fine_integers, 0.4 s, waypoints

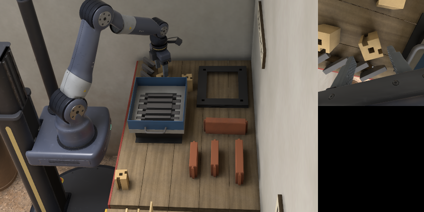R 372 351 105, 0 0 -100, 54 -84 0, 63. Base. Camera 642 -1259 1465, -13 71 -69, 99 11 -8
37169,35091,10507,30084,8916,-47,6251,0,0,0

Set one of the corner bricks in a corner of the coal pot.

37232,35068,6294,30157,8932,27,6251,5,8,0
